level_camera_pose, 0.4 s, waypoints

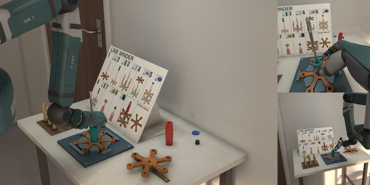R -186 681 1274, -14 72 68, 98 0 20, 25, tips 15 19 124, 15 75 126, 6 44 73. Camera 1538, -1 40 92, 100 3 0
R454670569486572568598500520025t500500500i500500500m500500500

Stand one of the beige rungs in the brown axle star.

R458646557495582558596487526026i500501500
